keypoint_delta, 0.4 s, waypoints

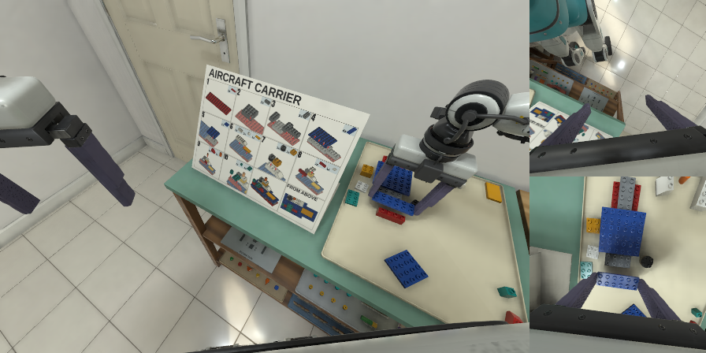R 322 436 287, -1 100 0, 87 0 -50, 95. L -274 255 169, 0 100 0, -100 0 -9, 128. Base. Camera 499, 0 77 64, 100 0 0

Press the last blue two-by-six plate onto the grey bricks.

R514507537510501493493500508 L500500500 B500500500
